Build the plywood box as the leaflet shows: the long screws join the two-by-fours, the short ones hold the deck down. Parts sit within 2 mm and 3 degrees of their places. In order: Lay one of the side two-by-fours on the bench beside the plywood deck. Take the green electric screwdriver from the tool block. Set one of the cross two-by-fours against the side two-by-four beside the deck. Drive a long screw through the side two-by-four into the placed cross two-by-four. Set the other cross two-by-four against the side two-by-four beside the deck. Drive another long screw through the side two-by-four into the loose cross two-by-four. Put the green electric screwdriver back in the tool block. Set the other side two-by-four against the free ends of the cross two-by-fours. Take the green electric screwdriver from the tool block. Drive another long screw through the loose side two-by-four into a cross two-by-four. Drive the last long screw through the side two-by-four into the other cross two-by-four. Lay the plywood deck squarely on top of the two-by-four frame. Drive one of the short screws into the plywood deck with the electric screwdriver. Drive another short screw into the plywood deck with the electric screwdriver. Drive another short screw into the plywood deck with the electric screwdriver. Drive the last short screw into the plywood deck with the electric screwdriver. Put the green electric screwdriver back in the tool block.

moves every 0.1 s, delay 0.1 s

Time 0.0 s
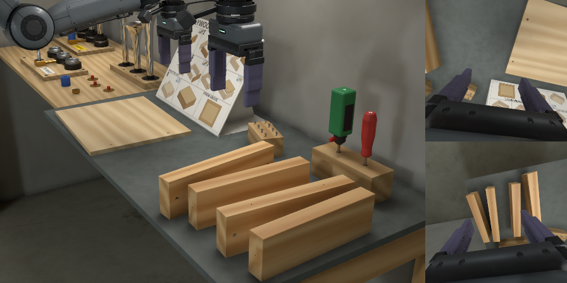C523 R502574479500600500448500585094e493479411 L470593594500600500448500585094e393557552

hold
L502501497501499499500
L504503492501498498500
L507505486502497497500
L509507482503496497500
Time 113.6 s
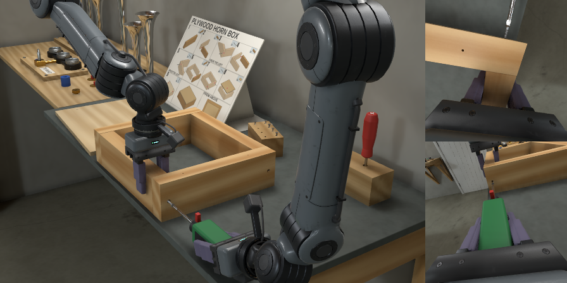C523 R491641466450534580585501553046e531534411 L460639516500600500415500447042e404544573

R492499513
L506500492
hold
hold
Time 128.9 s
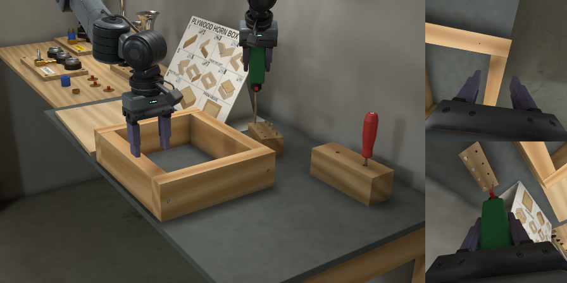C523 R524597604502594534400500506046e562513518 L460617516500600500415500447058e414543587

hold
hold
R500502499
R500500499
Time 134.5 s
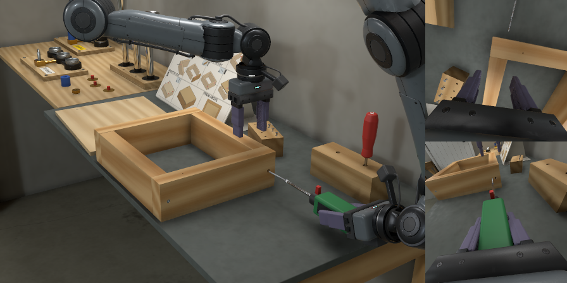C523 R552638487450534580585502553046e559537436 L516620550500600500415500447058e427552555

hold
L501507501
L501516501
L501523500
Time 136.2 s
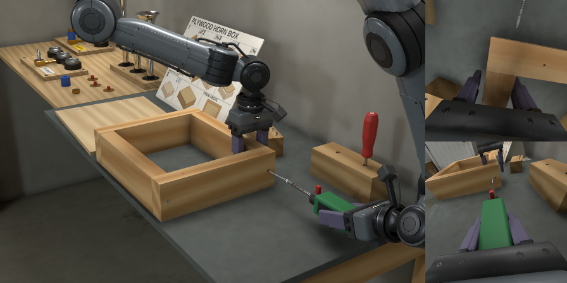C523 R552638487450534580585502553046e559537436 L516639551500600500415500448050e431553551

L500500500500500500460
L500499500500500500490
L500499500500500500490
L500499500500500500490
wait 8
R503502504
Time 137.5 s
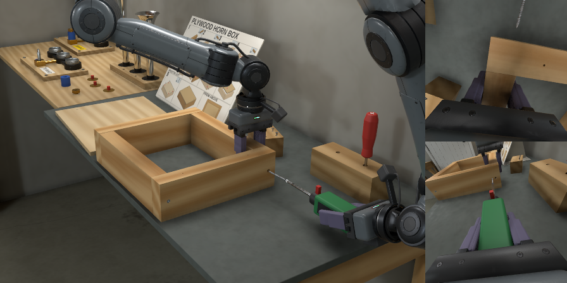C523 R552638487450534580585502553046e559537436 L516639551500600500415500448042e431553550

R505505509
R504504511
R500502508
R497501506
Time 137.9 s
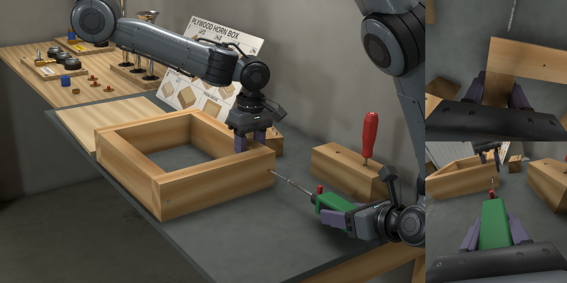C523 R554639490450534579585502553046e559538441 L516639551500600500415500448042e431553550

R496500506
R496499506
R497499506
R496500507
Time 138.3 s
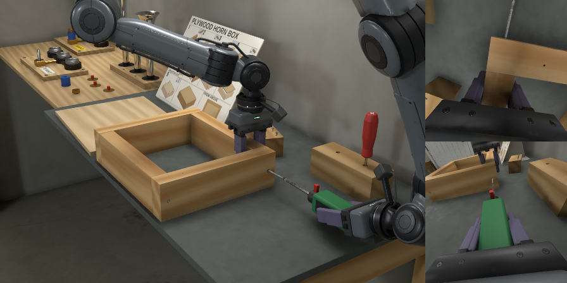C523 R552640493450534579585502553046e559539441 L516639551500600500415500448042e431553550

R494501508
R493501509
R494501508
R495501508
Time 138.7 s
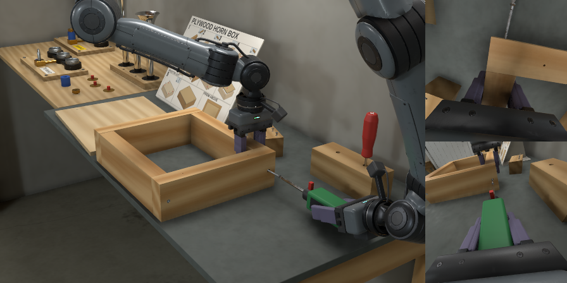C523 R549640496450534579585502553046e557540441 L516639551500600500415500448042e431553550

R495500508
R495499507
R496499507
R497499506 L501499500
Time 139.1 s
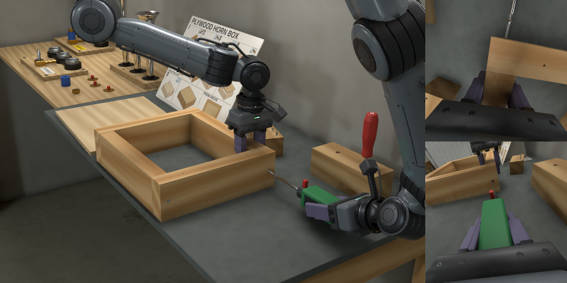C523 R547640500450534580585502553046e556540441 L516639551500600500415500448042e431553550

R497499505 L502499499
R497499505 L502499498
hold
R496499507 L503499497
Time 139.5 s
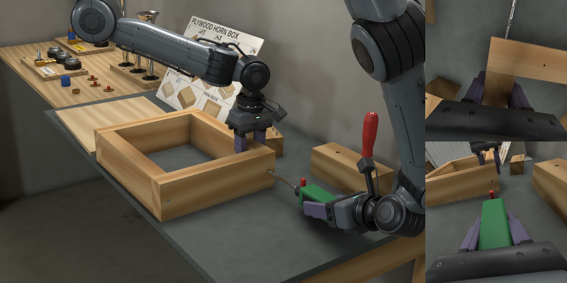C523 R547641500450534579585502553046e556540441 L516639551500600500415500447042e431553550

L503499496
R495499508
R495499509 L504499495
R494499510e497504507
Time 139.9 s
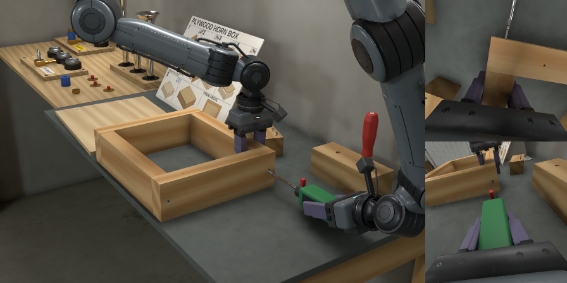C523 R547641500450535579585502553046e555540440 L516639551500600500415500447042e431553551

R493499511 L504499494
R493499512 L505499494
R492499513 L505499493
hold
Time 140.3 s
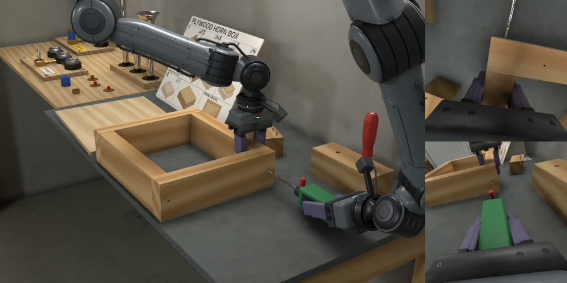C523 R547641501451535580585501552046e555541441 L516639551500600500415500447042e431553551

hold
R492500513
hold
hold
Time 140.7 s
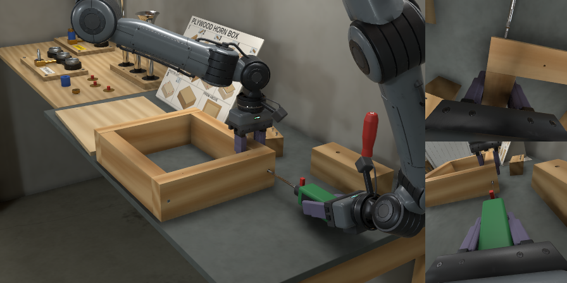C523 R546640501451534580585501552046e555541442 L516639551500600500415500447042e431553551

hold
R492499512
hold
R492500512
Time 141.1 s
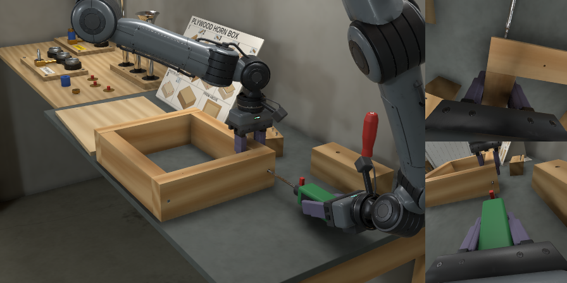C523 R546640501451535580585501552046e555541441 L516639551500600500415500447042e431553551

hold
hold
hold
hold
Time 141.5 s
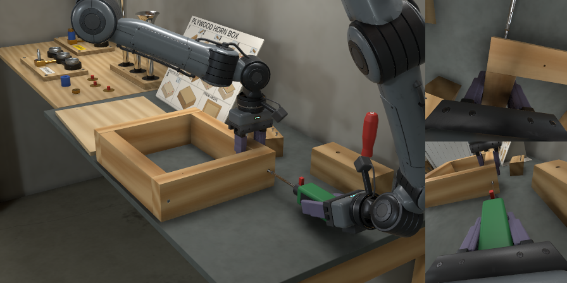C523 R546640502451534580585501552046e555541441 L516639551500600500415500447042e431553551

R493499511
R493499511
R492500511
R492500511
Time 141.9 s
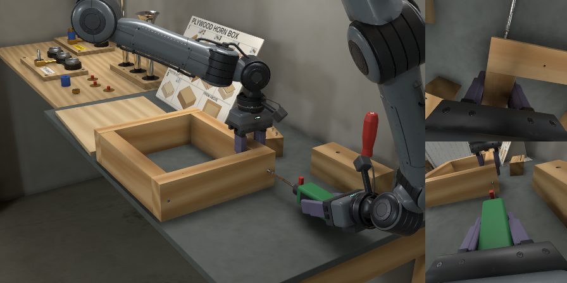C523 R546640502451534580585501552046e554541441 L516639551500600500415500447042e431553551

hold
hold
R493500511
hold
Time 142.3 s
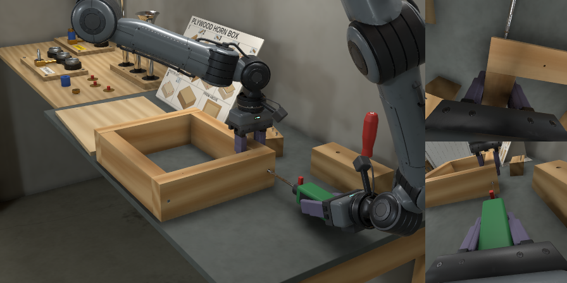C523 R546640502451534580585501552046e554541441 L516639551499600500415500447042e431553551

L505499493
hold
hold
R493499510
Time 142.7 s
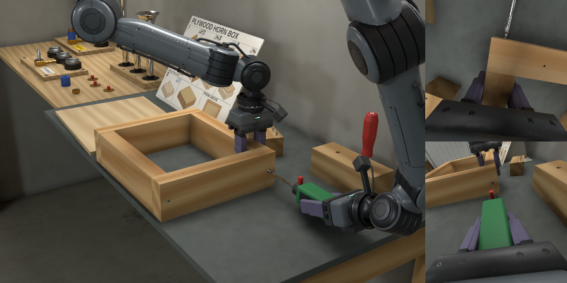C523 R546640502451534580585501552046e554541442 L516639551499600500415500447042e432553551

hold
hold
hold
hold
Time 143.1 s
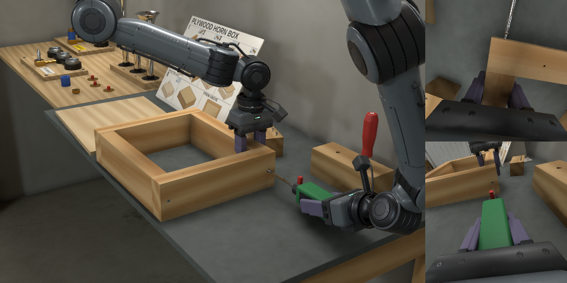C523 R546640503451534580585501552046e554541441 L516639551499600500415500447042e432553551

hold
R493500511
R492500512
R491500513
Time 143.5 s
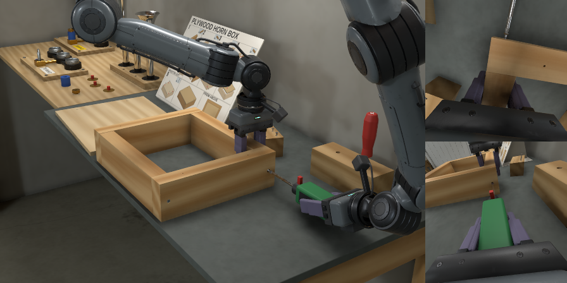C523 R546640503451534580585501552046e554541441 L516639551499600500415500447042e431553551

hold
hold
hold
hold
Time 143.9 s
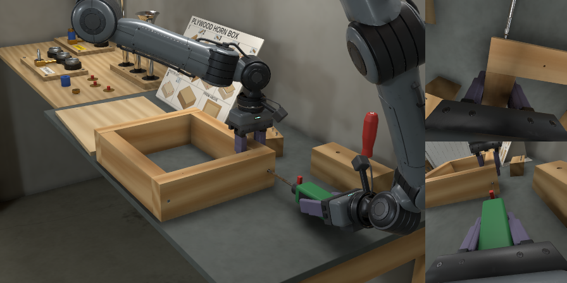C523 R545640503451534580585500552046e554541441 L516639551499600500415500447042e431553551

hold
R491500513
hold
hold
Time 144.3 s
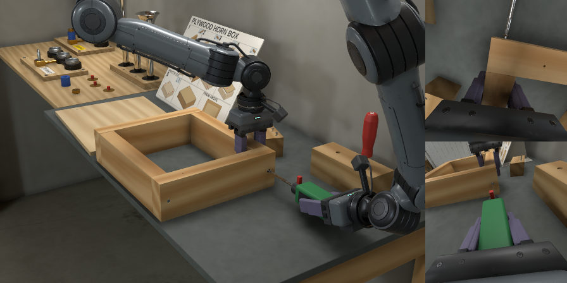C523 R545640503451534580585500552046e554541441 L516639551499600500415500447042e431553551

hold
hold
R491500513
hold
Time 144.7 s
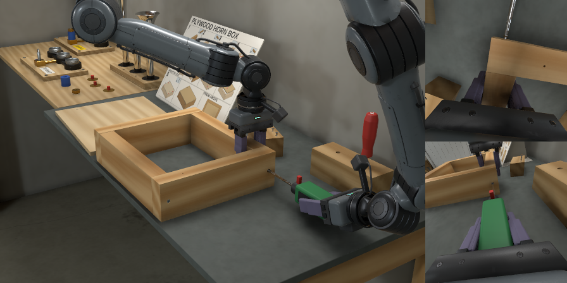C523 R545640503451534580585500552046e554541441 L516639551499600500415500447042e432553551

hold
hold
R491500513
hold
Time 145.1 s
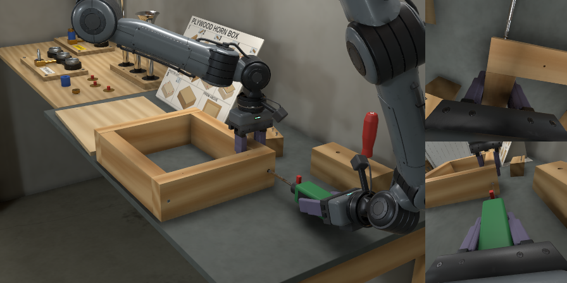C523 R545640504451534580585500552046e554541441 L516639551499600500415500447042e432553551

hold
hold
hold
hold
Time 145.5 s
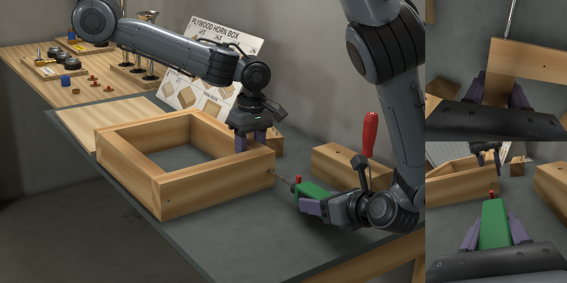C523 R545640504451534580585500553046e554541441 L516639550499600500415500447042e432553551

hold
hold
hold
hold
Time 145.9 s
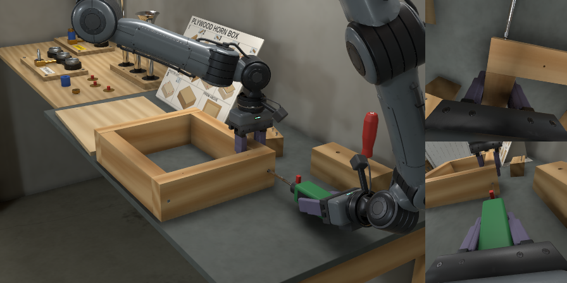C523 R545640504451534580585500553046e554541441 L516639550499600500415500447042e432553551

R491500512
hold
R491500513
hold
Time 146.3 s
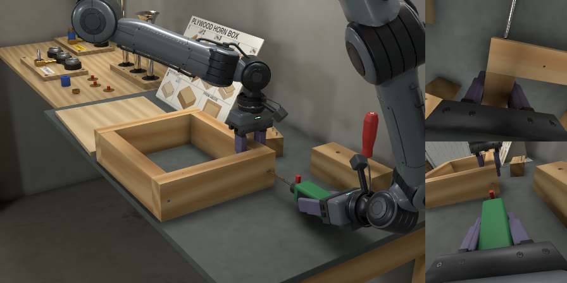C523 R545640504451534580585500552046e554541441 L516639550499600500415500447042e432553551

hold
hold
R491500513
hold
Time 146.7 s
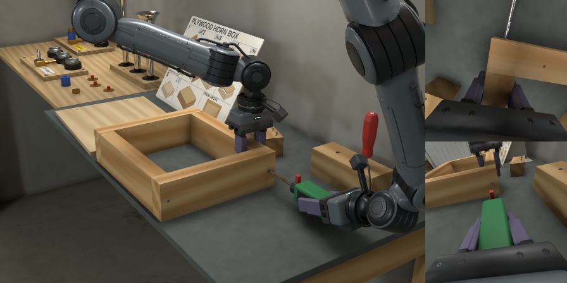C523 R545640504451534580585500553046e554541441 L516639550499600500415500447042e432553551

hold
R491500513
hold
hold
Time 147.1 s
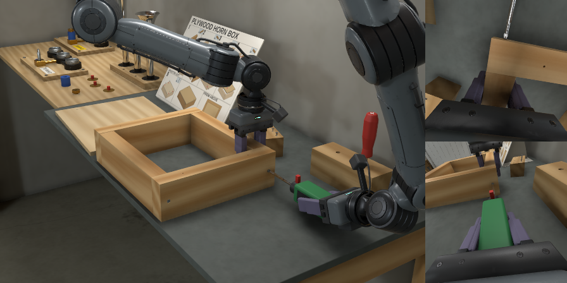C523 R545640504451534580585500553046e554541441 L516639550499600500415500447042e432553551

R490500513
hold
hold
R491500514
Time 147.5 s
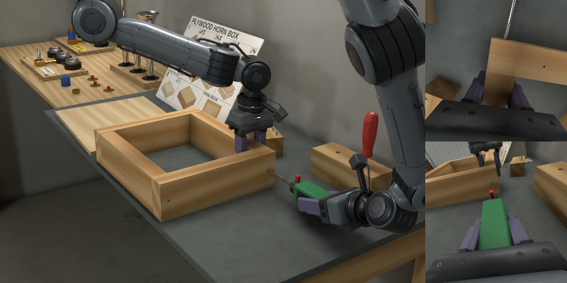C523 R545640504451534580585500552046e553542441 L516639550499600500415500447042e432553551

hold
hold
R490500514
hold
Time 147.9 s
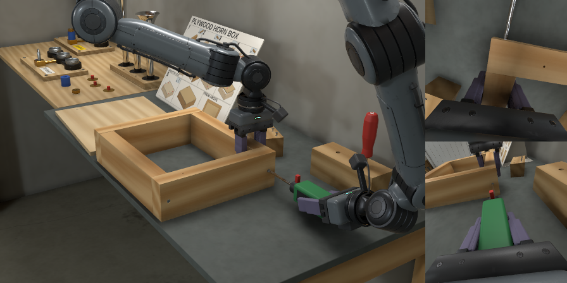C523 R545640504451534580585500553046e553542441 L516639550499600500415500447042e432553551

hold
hold
R490500514
hold
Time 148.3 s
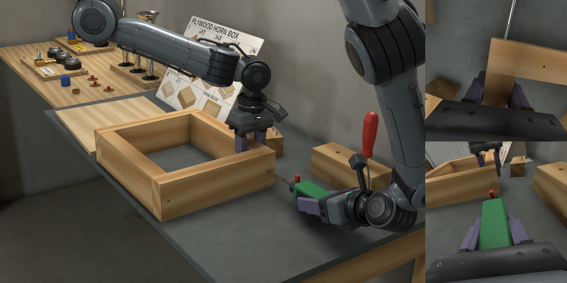C523 R544640505451534580585500552046e553542441 L516639550499600500415499447042e432553551

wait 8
L504499494
R492500511 L503499495
R494500509 L502499497
R495499506 L502499498
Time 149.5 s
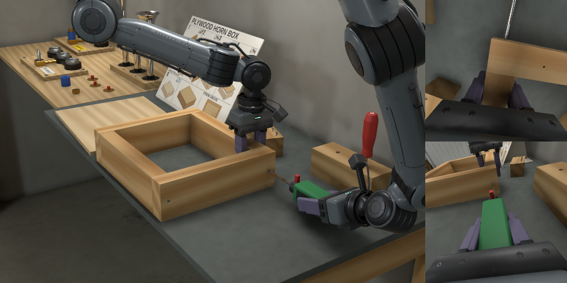C523 R544640505451534580585500552046e553542442 L516639550499600500415499447042e432553550

R497499504 L501499499
R498500502 L500499500
R499500501 L500499501
R499499500
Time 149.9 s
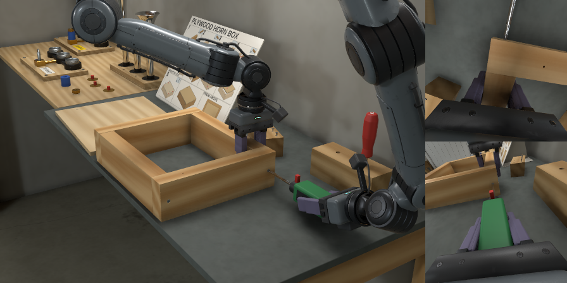C523 R545641505450534580585501553046e554542442 L516639550499600500415499447042e432553550

hold
hold
L499499501500501499516
hold
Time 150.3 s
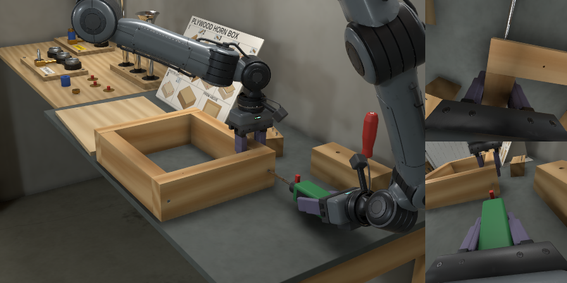C523 R544640505450534580585502553046e554542442 L516639550500600500415500447042e432553550

hold
L499499501
L500498500500500500500
R500499499 L500490500
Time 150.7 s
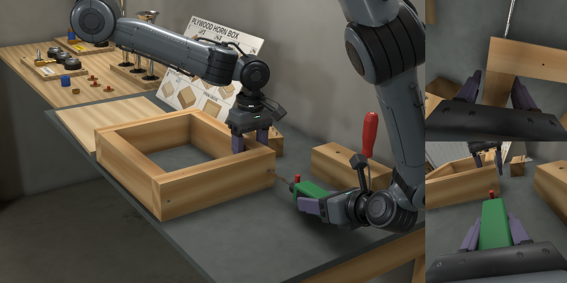C523 R544640505450534580585502552046e554542442 L516638551500600500415500448058e431553550

R502499496 L500480500
R506499489 L500467500
R511497483500498500500 L499456499500501500500
R512492484498491497500 L489456500500508500500
